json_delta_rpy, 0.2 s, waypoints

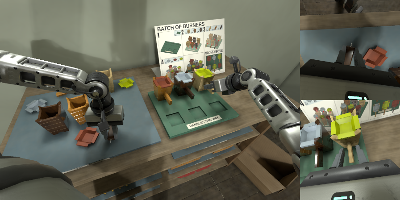R 693 7 928, 50 53 -68, 72 -69 0, 36. L 286 281 894, -13 -8 -99, -49 87 0, 24. Base. Head 26 45. Camera 113 37 1338, 63 32 -71, 45 -90 0

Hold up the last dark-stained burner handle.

{"right": {"position": {"x": -15.6, "y": -5.8, "z": 36.3}, "rotation": {"roll": 0.5, "pitch": -5.8, "yaw": 3.5}}, "left": {"position": {"x": -0.9, "y": -0.5, "z": 39.0}, "rotation": {"roll": 0.1, "pitch": 0.1, "yaw": -0.1}, "grip": 0.00}}
